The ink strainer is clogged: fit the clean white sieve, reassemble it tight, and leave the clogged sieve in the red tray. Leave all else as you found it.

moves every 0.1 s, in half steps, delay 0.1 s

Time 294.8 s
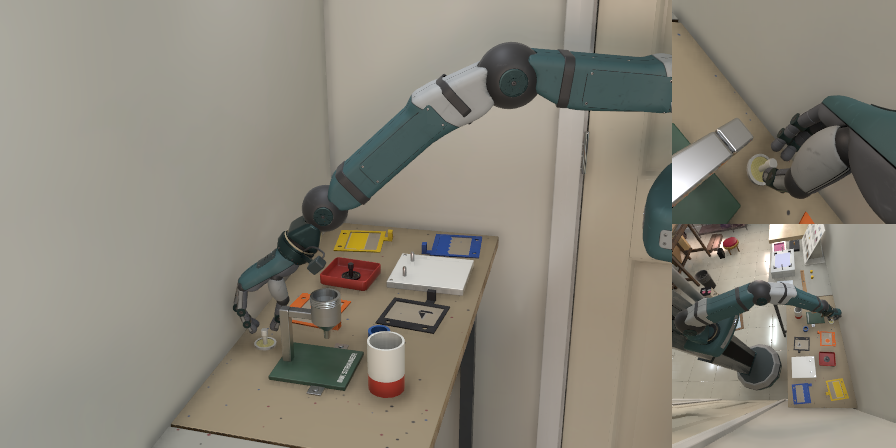C523 R463676560500600500400500508020t515530624i523566625m506565625e563570556

Rt500504499i500498500m500498499
Rt500506499i500497500m500497500
Rt500501501i500497501m500497501
Rt500500501i500497500m500497501
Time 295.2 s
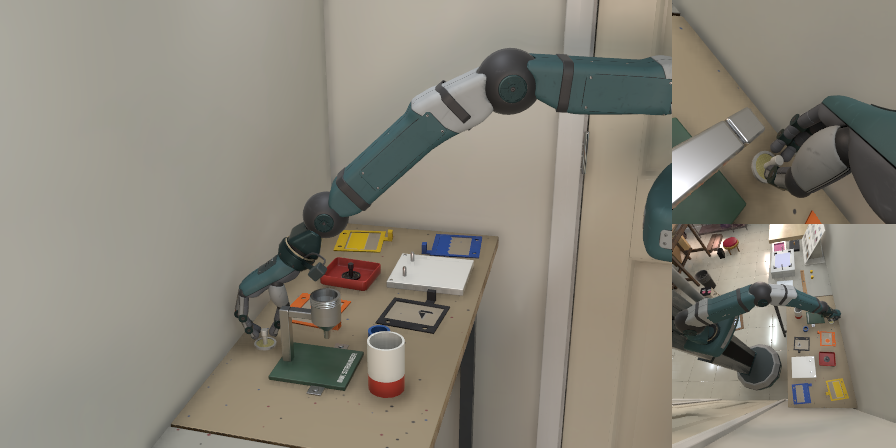C523 R464678560500600500400500508013t515534623i523563625m506562624e563573556

Rt500500501i500496500m500496500
Rt500503501i500495500m500495500
Rt500504500i500496500m500495500
Rt500505500i500495500m500495500
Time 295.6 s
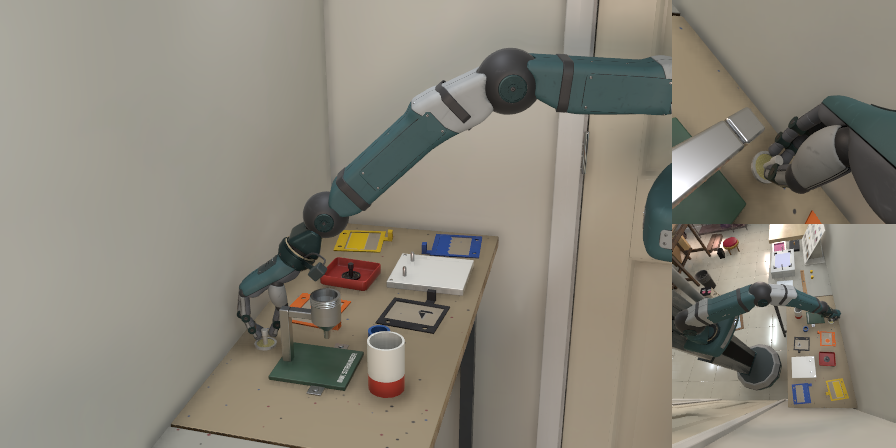C523 R464678560500600500400500508008t515535625i524558625m507557625e563573556

Rt500501500i500495500m500499500
Rt500503499i500499499m500499499
Rt500507497i499498498m500497498
Rt501508497
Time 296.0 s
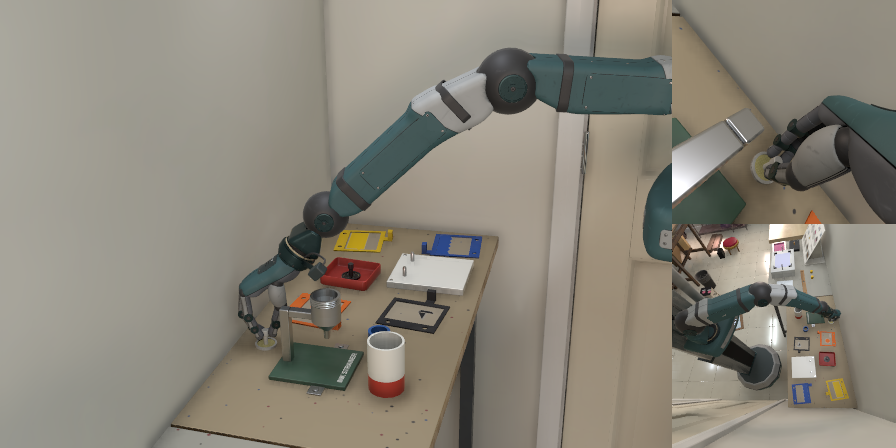C523 R464678560500600500400500508005t515535625i524556625m507556625e563572556

hold
hold
R500486500
R500470500i499497499
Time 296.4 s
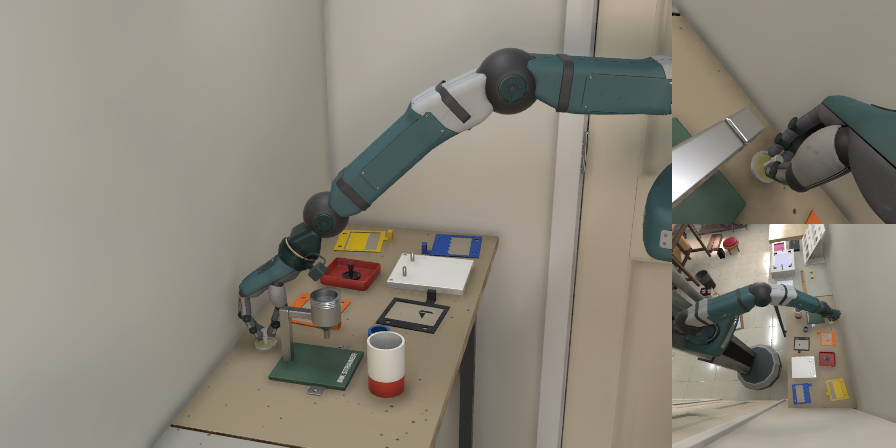C523 R464678560500600500400500508004t516537624i524557625m507556625e563573556

R502442500
R506420497m499496498
R512402490500498500500t500507498i500496499
R523396482
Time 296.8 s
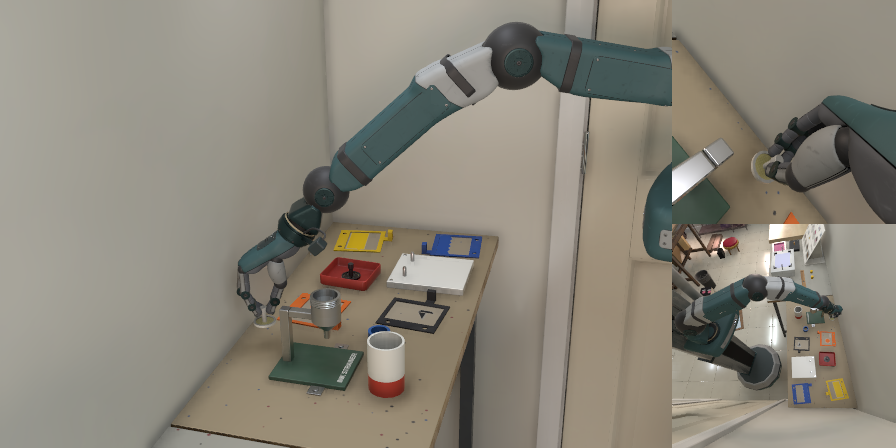C523 R464664560500600500400500508004t516537624i523557625m506555625e565563555

R536398474500496500500t500508498
R547406466500494498500i499496499
R561422455500492498500
R572440445500492498500
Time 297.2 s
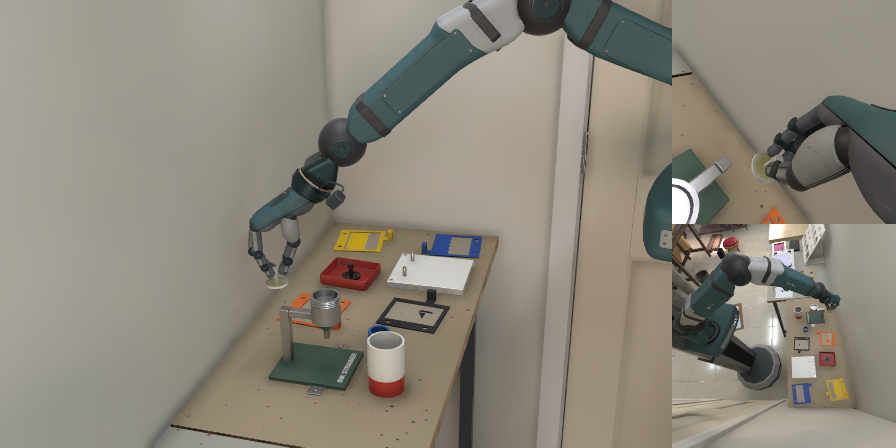C523 R473643554499600500400499505003t515537624i524556625m506555625e573543553

R577466440500490498500
R573490441500490498500
R555512456500492498500
R534524472
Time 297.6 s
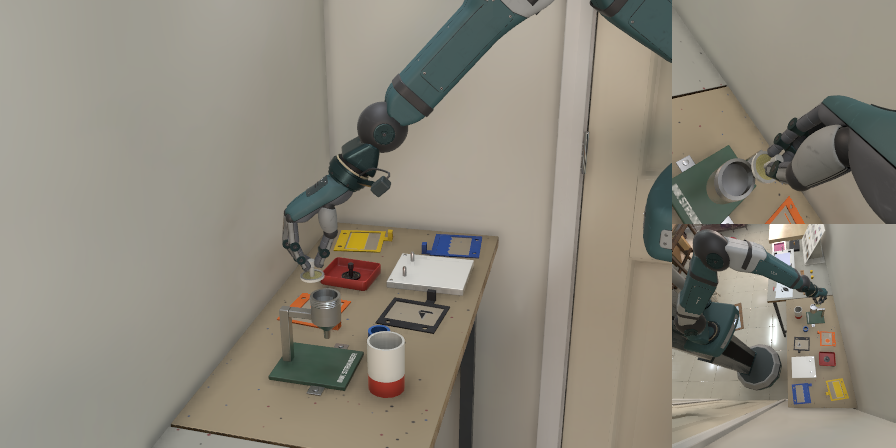C523 R488638542499600500400499498003t515537624i524556625m506555625e583528548

R516526487500498498500
R505520495
hold
R500502498
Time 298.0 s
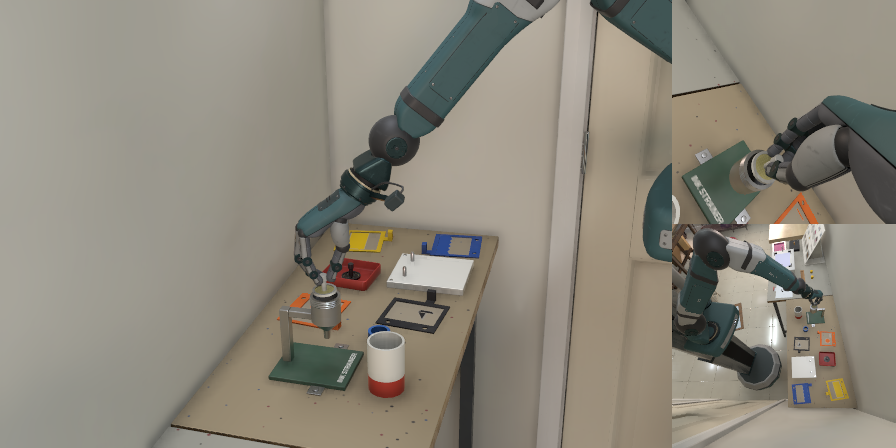C523 R491642540500600500400500497003t515537624i524556625m506555625e583528546

hold
hold
R500502500
R500504500i499495498
R500506500
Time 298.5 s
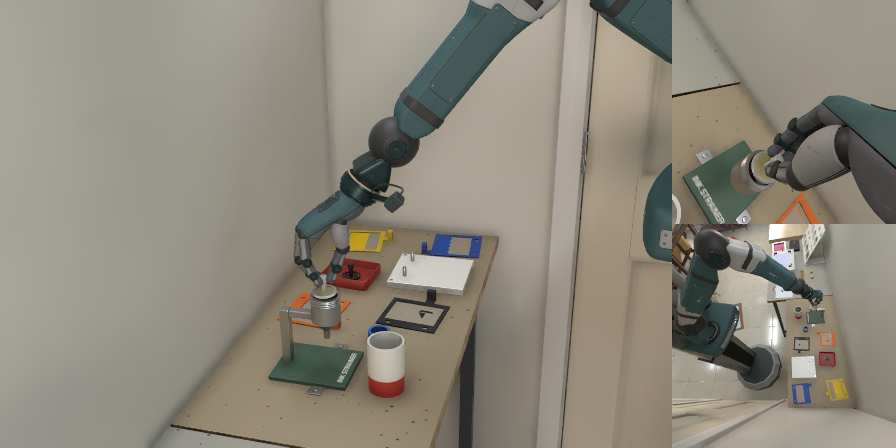C523 R491643539500600500400500497003t515537624i524556625m506555625e582528546

R500506500
R500510500t500505498i499497499m500498499
R500512500
R500514500t501507498
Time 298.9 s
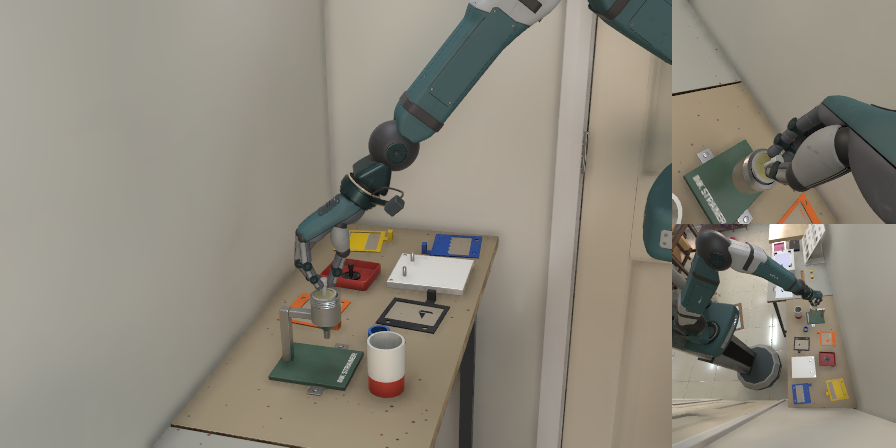C523 R491644539500600500400500497004t515536624i524555625m506555624e582529546

R500516500t501509498
R498514500m500499500
Rt502511497
hold
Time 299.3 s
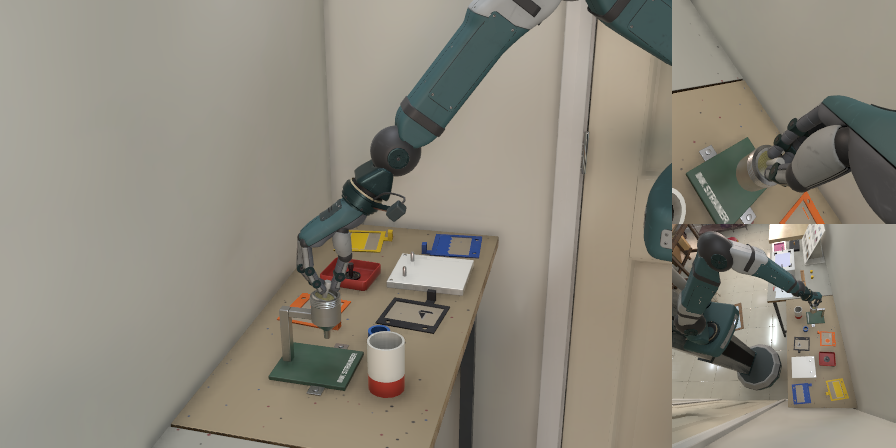C523 R491646539500600500400500497004t515535625i523554625m506554624e581530546

Rt501509497i499497499m500498500
Rt501506498
R500498500t501506498
R500494500
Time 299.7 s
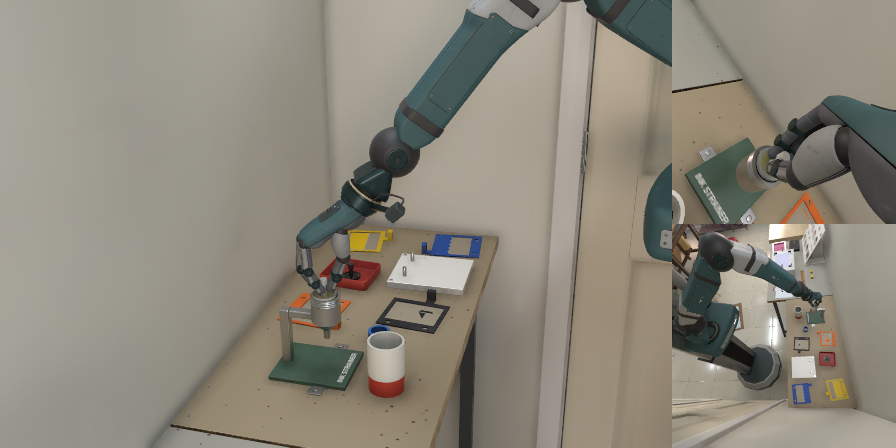C523 R491646539500600500400500497000t515539623i523554625m506553625e581531546

Rt500504499i500498499m500499500
Rt500503499
hold
Rt500504499i500499500m500498499
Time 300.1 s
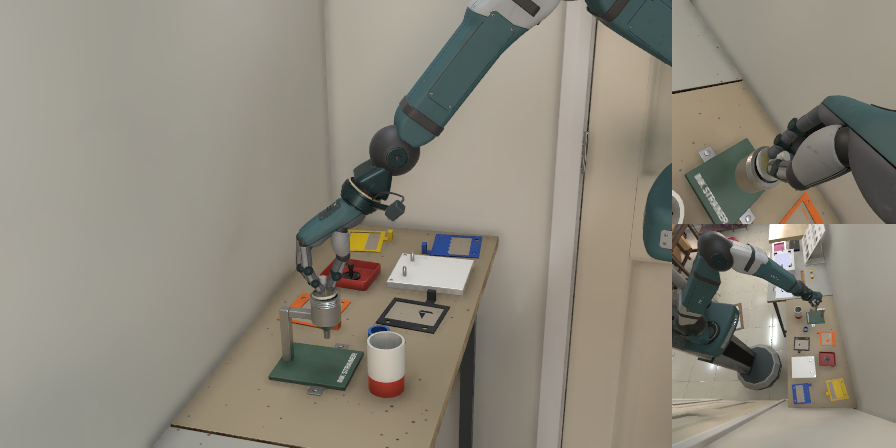C523 R491646539500600500400500497000t515539623i524554624m506553625e581530546

hold
R502498502
hold
R502500502i499497499
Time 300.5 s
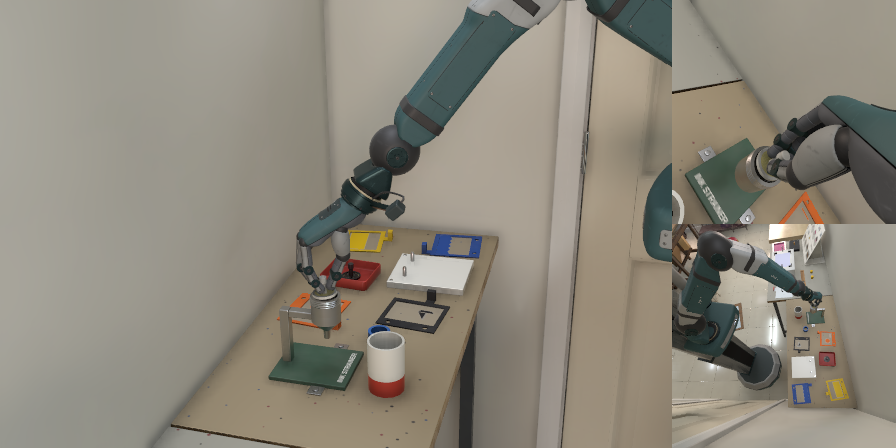C523 R491646539500600500400500497000t515540624i524555625m506553625e581530546

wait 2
Rt500505499
hold
R500502500
R500506500i499497499m500497499
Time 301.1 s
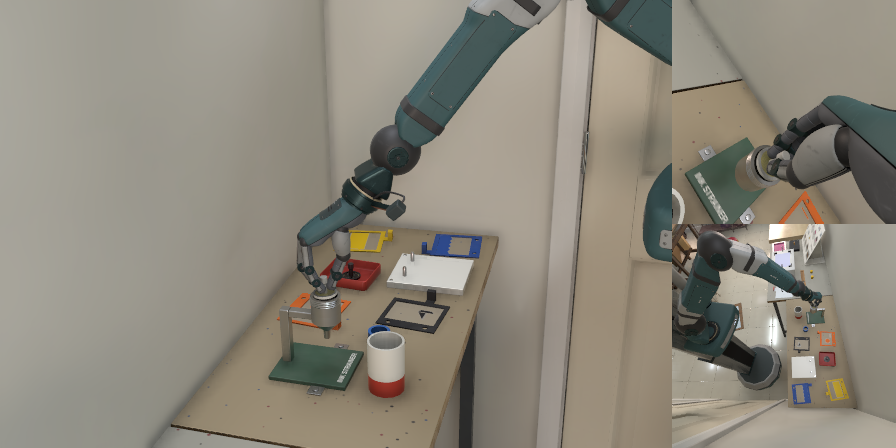C523 R491646539500600500400500497000t515540624i524555625m506553625e581530546

R500508500
R500510500
R500512500
R500512500
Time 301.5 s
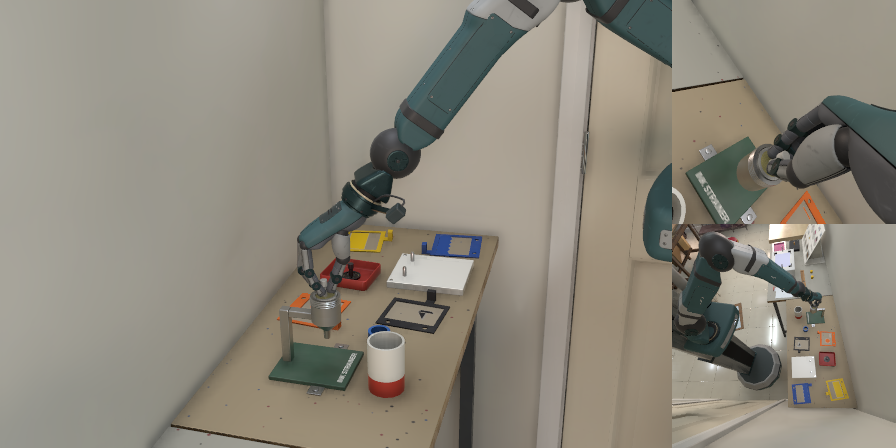C523 R491647539500600500400500497000t515540624i523555625m506553625e580531546

R502508500
hold
hold
R500500502t501506498
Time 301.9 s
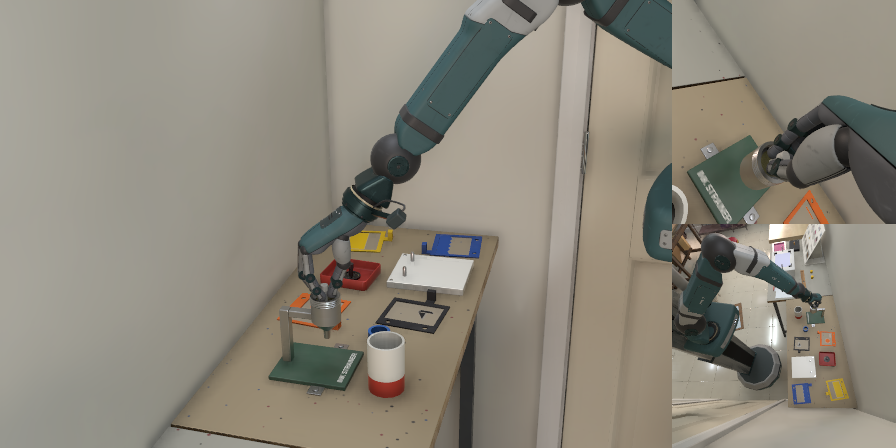C523 R492649539500600500400500497000t515540624i523555625m506553625e580532546

hold
hold
R500498500t500503499i500498499m500499499
Rt500499500i500499500m500499500
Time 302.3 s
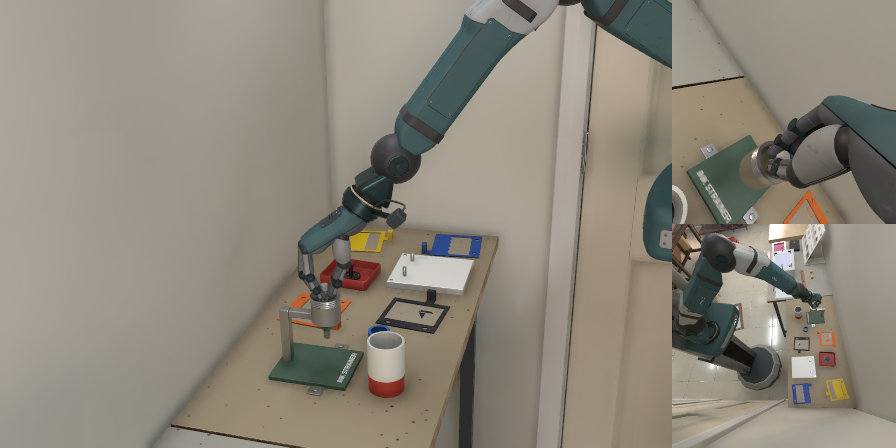C523 R492649540500600500400500497000t516540624i523555625m506553625e580532546

R498496500t500497500i500502500m500502500
R498496500t500496500i500504500m500504500
R498494500t500491500i501510500m500512500
R500494500i500510500m500512500
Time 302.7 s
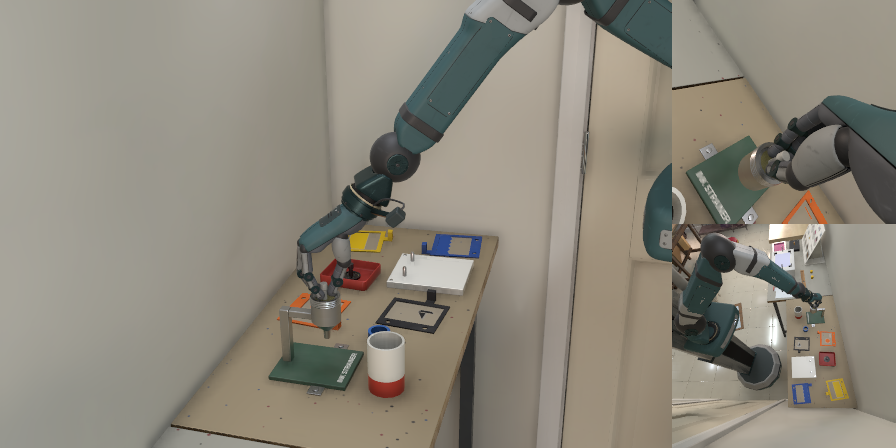C523 R491648540500600500400500497003t515537624i524557625m506555625e580531546

R500496498i500505500m500507500
R500494498
R500484500m500499500
R500472502t500492500i500506500m500506500
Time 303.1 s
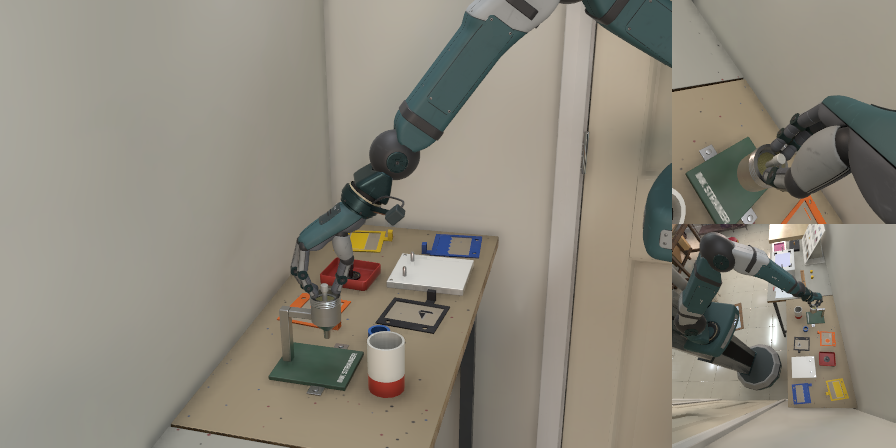C523 R491647539500600500400500497019t515531624i524565625m506565625e580531546

R507460507t500483500i500516500m500515500
R516456513500502500500
R531476529500506500500i500509500m500509500
R546504545500508500500
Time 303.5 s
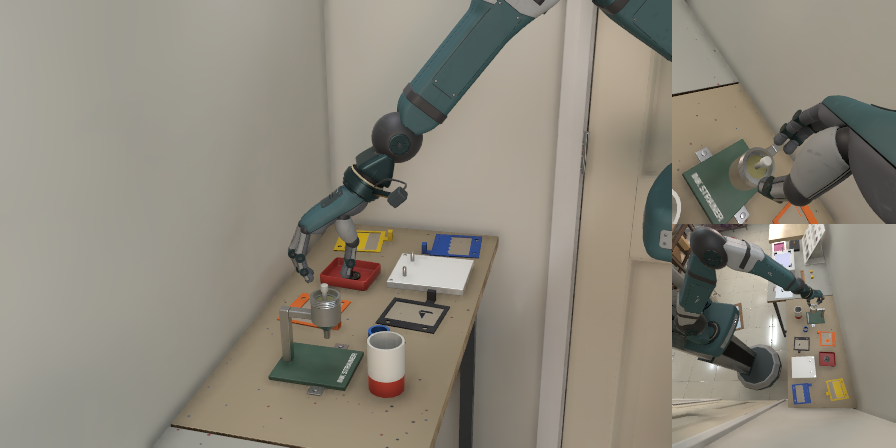C523 R493640541500600500400500497046t515517624i524578625m506577625e585526547

R558536557500510500500
R563562558500512500500
R558582553500512500500
R546592547500510500500
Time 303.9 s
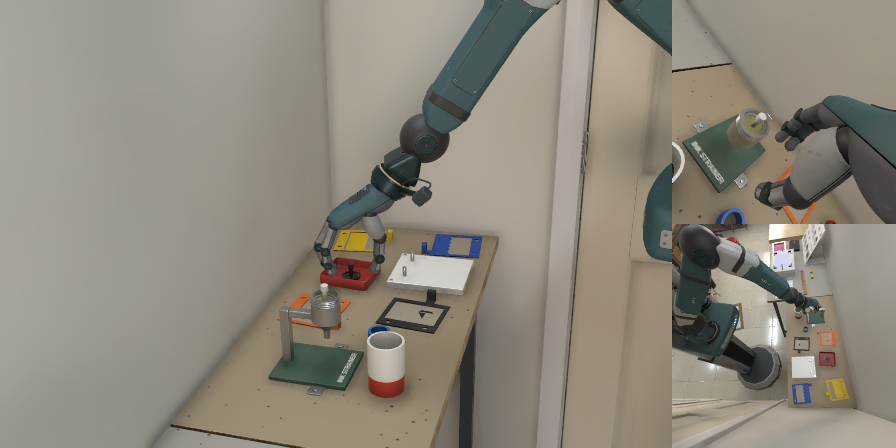C523 R504646551499600500400499504052t515513624i524580625m506580625e587524551

R532596535
R522590523502504498500
R512568512
R505542507
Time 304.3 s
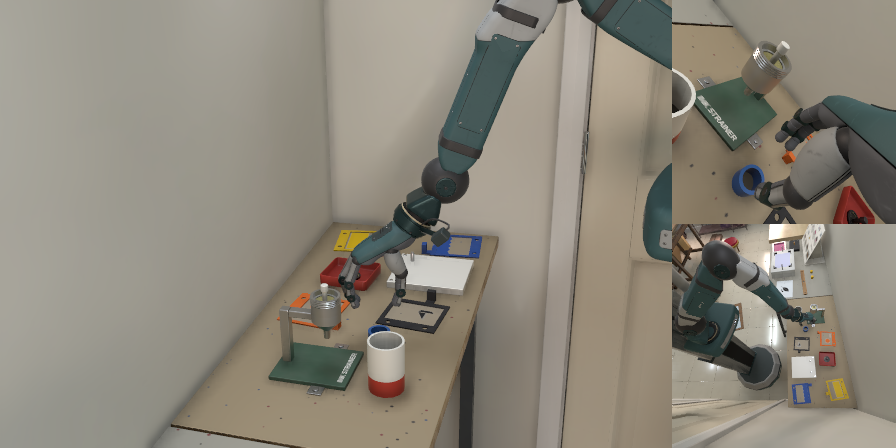C523 R512666558500600500400500510052t515513624i524580625m506580625e579533555

R503520504
hold
hold
R500500500
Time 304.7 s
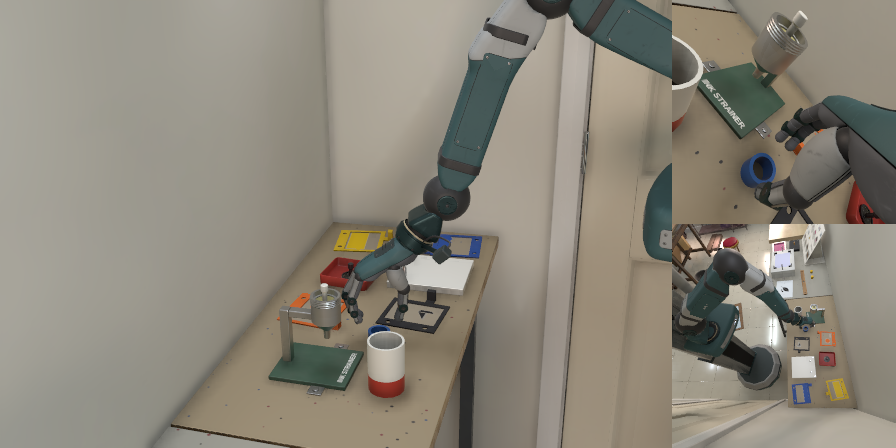C523 R513671559500600500400500510052t515513624i524580625m506580625e576538556

R500502500t500501500
R500508500t500506500i500498500m500498500
R502514500t500503500i500497500m500497500
R502526500t500504500i500498500m500498500
R502532498t500499500i499500500m500500501
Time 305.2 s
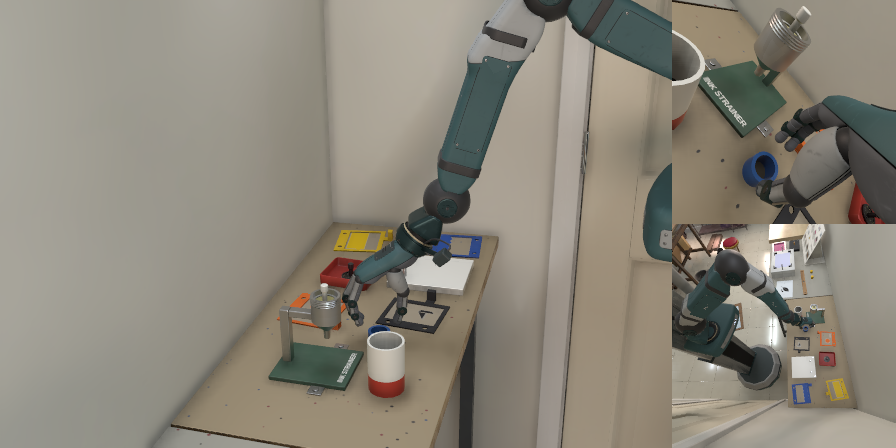C523 R513673559500600500400500510047t515516624i524579625m506579625e575539556

R502530500t500499500i500499500m500499500
R502520500t500499500m500499500
R502512500
hold
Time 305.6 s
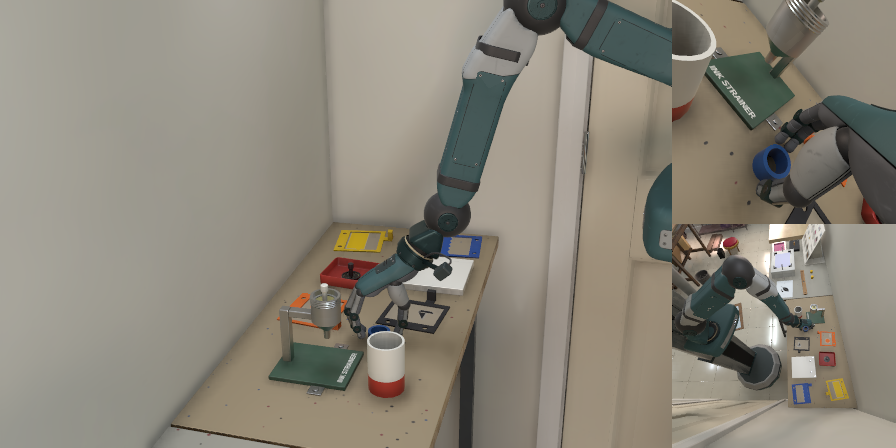C523 R513679559501600500400501510047t515516624i524577625m506578625e572544556

hold
Rt500505500i500495500m500494500
Rt500501500i500499500m500499500
Rt500505500i500498500m500497499
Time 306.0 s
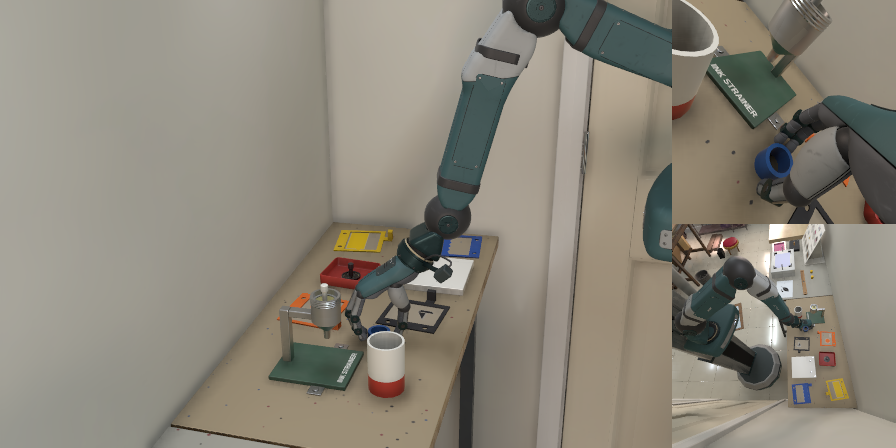C523 R513679558500600500400500510041t515518624i524575625m506574625e572544556

Ri500496500m500495500
Rm500495500
Rt500504500i500496500m500496500
Rt500499500i500496500m501500500
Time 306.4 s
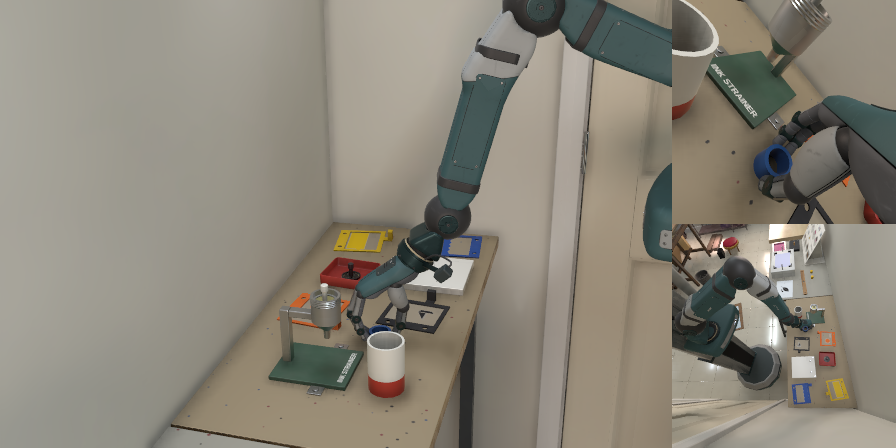C523 R513679558500600500400500510035t516521624i524571625m506571625e572544556

Rt500501500i499500500m500499500
Rt500505499i499499500m500497499
Rt500510498i499498499m499495498
Rm500496499
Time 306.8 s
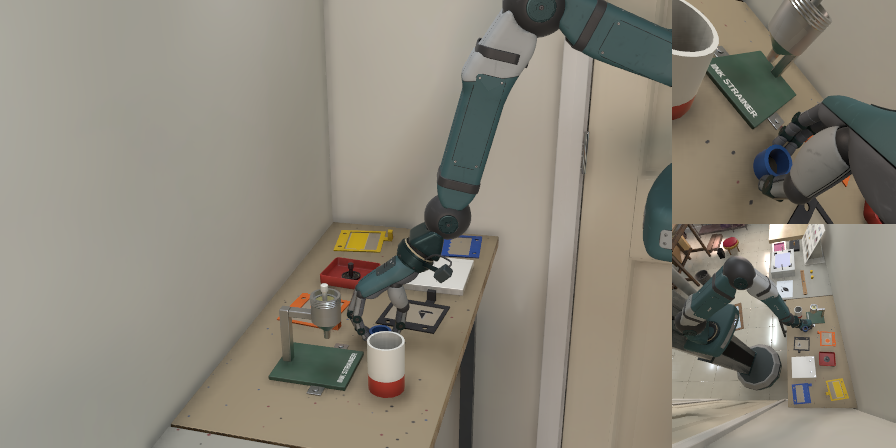C523 R513679558500600500400500510033t515522624i523570625m507570625e572544556

Ri500496499m500495499
hold
hold
R500486500
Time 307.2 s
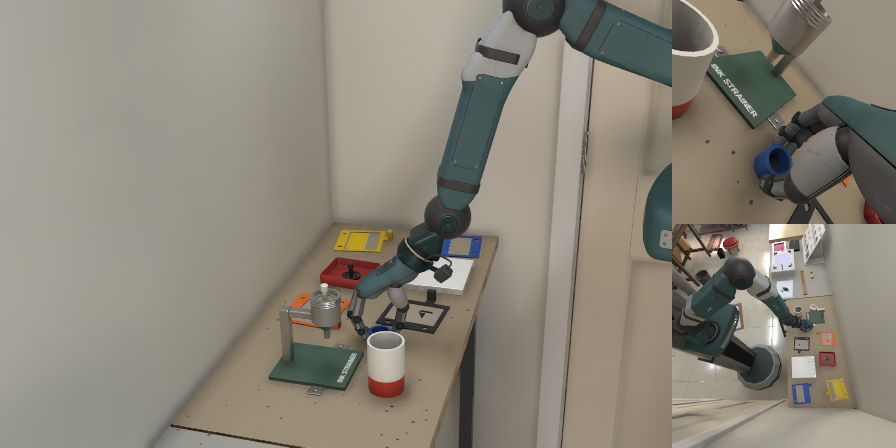C523 R513679558500600500400500510032t515523624i524570625m506570625e572544556

R498470500
R495446495500500502500
R490424489500498500500
R479408481500496500500
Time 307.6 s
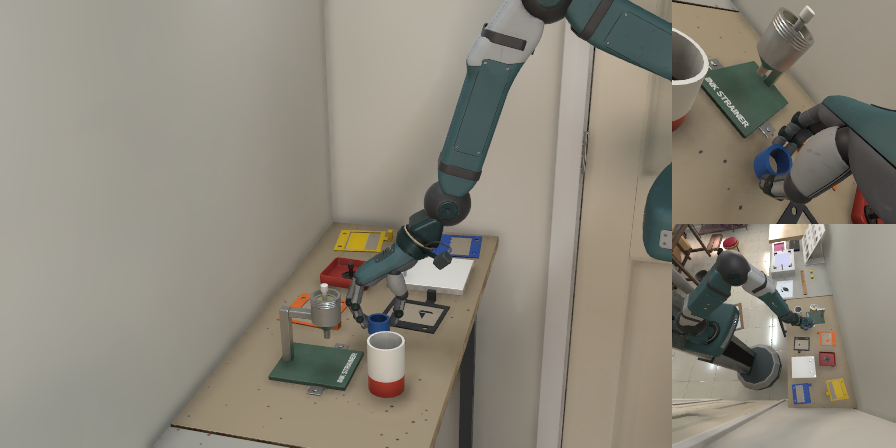C523 R513673558500600500400500510032t515523624i524569625m506570625e575539556

R471402474500494500500
R464402468500492500500
R459406462500492498500
R452410455500492498500
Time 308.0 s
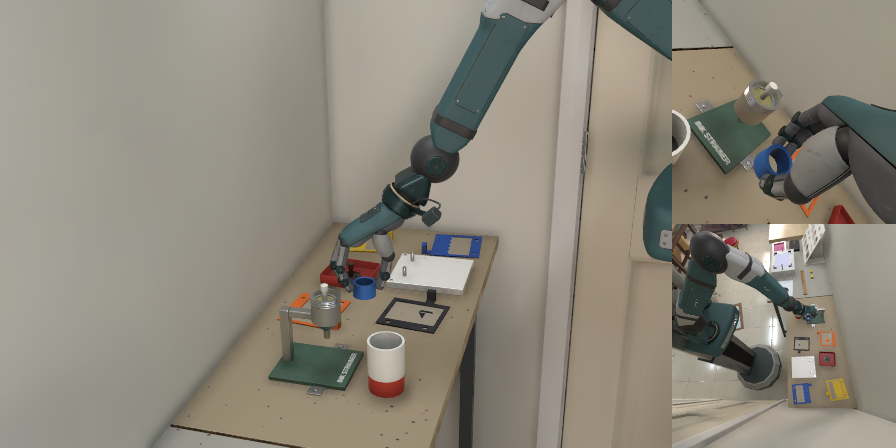C523 R506651552500600500400500505032t515523624i524569625m506570625e584527552

R450418454500492500500
R450438456500492500500
R455460459500492500500
R466494467
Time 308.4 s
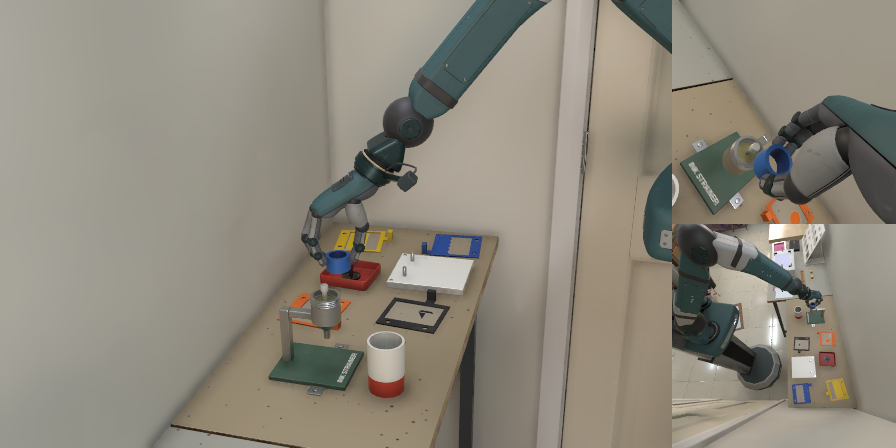C523 R496636544500600500400500500032t515523624i524569625m506570625e588522548

R478524477498496502500
R488540488
R495542495
R500532500500500500500
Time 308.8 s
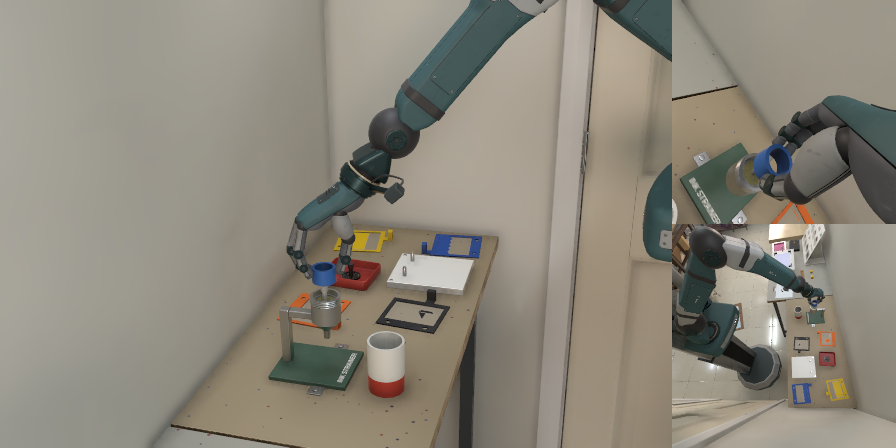C523 R491640539500600500400500496032t515523624i524569625m506570625e584526546

R502520500
R500508500
hold
hold
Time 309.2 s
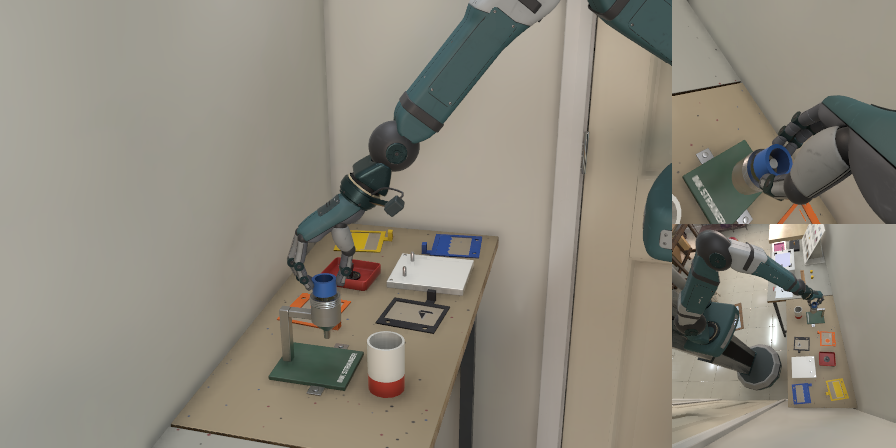C523 R491644539500600500400500496032t515523624i524569625m506570625e582529546

hold
R502502500
hold
R502506500
R500508502
R500512502
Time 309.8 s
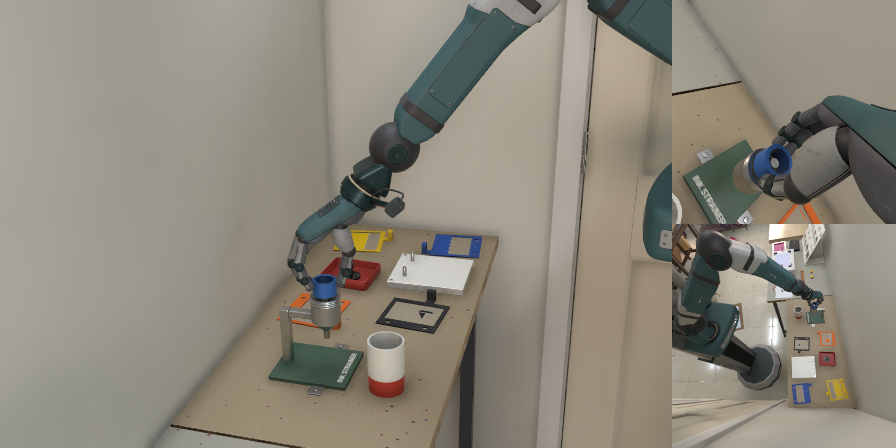C523 R491645539500600500400500496032t515523624i524569625m506570625e581529546

R500512500
R500508500
R500504500
hold
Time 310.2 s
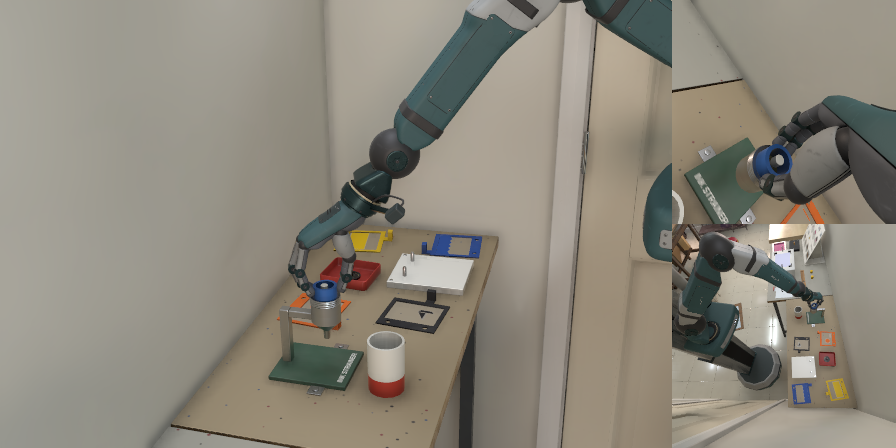C523 R491647539500600500400500496032t515523624i524569625m506570625e580531546

hold
Rt500506499i500497500m500496499
Rt500502500i500499500m500499500
Rt500499500i500501500m500501500
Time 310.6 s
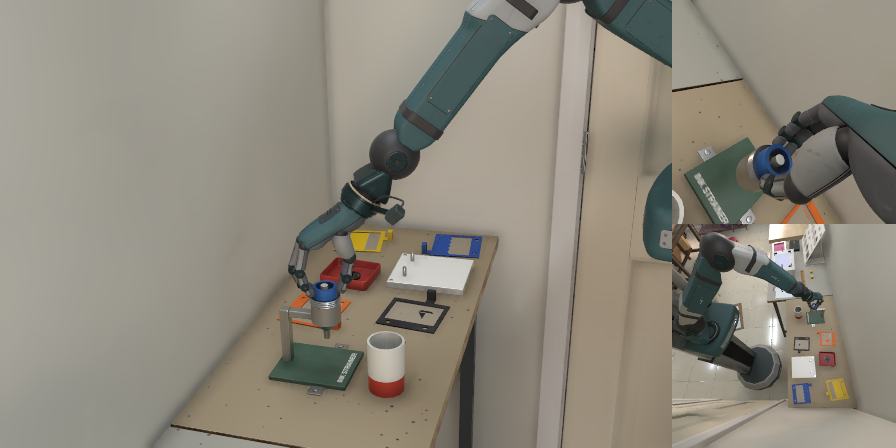C523 R491647539500600500400500496032t515523624i524569625m507570625e580531546

Rt500497500i500503500m500503500
Rt500495500i500505500m500505500
hold
Rt500498500i500504500m500504500
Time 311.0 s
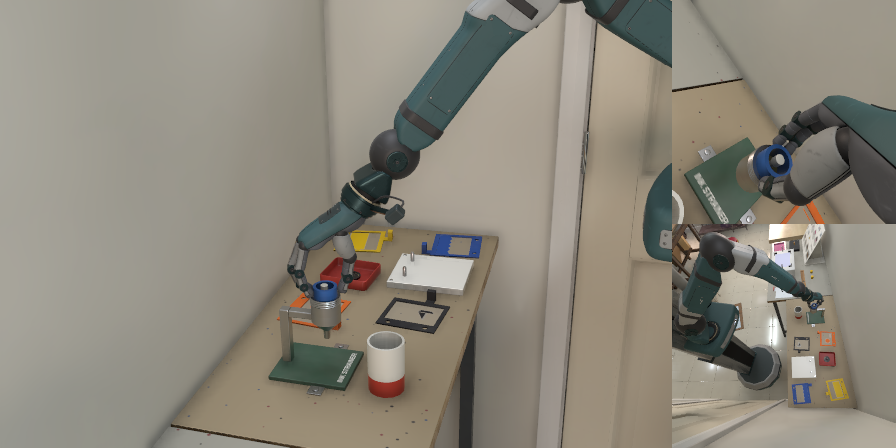C523 R491647539500600500400500496037t515520624i524572625m507572625e580531546

Rt500499500m500503500
hold
Ri500501500
R500498500
R500486500
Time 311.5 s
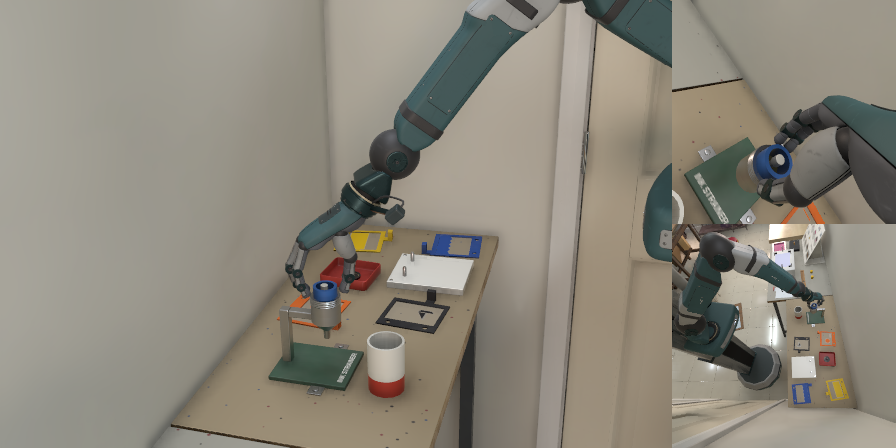C523 R491647539500600500400500496045t515517624i524577625m507577626e580531546

R502474500t500494500i500506500m500505499
R509462494t500484500i500515500m500515499
R522460486500498500500m500514500
R548474472500494500500
